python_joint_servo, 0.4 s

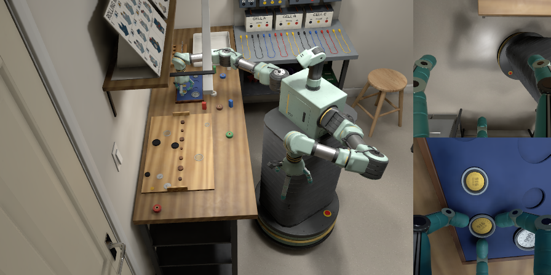R joints 87 79 -88 52 -124 107 6, 372 -726 21, 0 0 -100, -37 93 0, 42, tips 0 -29 132, 25 14 133, -25 15 133. L joints 128 58 -106 113 -106 121 -77, 404 303 213, 0 0 -100, 0 -100 0, 142, tips 0 82 147, 71 -41 147, -71 -41 147. Torso joints 266. Base. Camera 1133 978 1451, -33 -63 -71, -85 52 -6
right.servo_j([1.513, 1.387, -1.536, 0.907, -2.163, 1.875, 0.111])
right.gripper.move(0.042)
right.move_thumb(0.000, -0.029, 0.132)
right.move_index(0.025, 0.014, 0.133)
right.move_middle(-0.025, 0.015, 0.133)
left.servo_j([2.242, 1.006, -1.857, 1.971, -1.858, 2.104, -1.347])
left.gripper.move(0.142)
left.move_thumb(0.000, 0.082, 0.147)
left.move_index(0.071, -0.041, 0.147)
left.move_middle(-0.071, -0.041, 0.147)
torso.move(0.266)
base.move(0.000, 0.000, 0.000)

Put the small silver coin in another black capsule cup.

right.servo_j([1.565, 1.389, -1.538, 0.910, -2.216, 1.937, 0.084])
right.gripper.move(0.051)
right.move_thumb(0.000, -0.034, 0.134)
right.move_index(0.029, 0.017, 0.134)
right.move_middle(-0.029, 0.017, 0.134)
